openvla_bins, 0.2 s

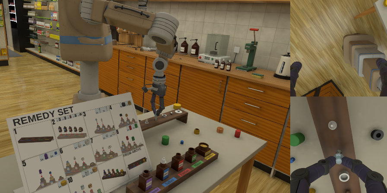R 55 75 1136, -6 94 33, -48 -32 82, 7, tips 0 -12 146, 0 12 146. L -29 -419 1591, -7 94 33, 22 33 -92, 126, tips 0 75 146, 0 -74 147. Base. Camera 547, 6 -94 -33

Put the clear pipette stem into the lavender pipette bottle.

129 108 121 128 128 128 0 128 128 128 128 128 128 128 128 128 128 128 128 255 128 128 128 128 128 128 128 128 128
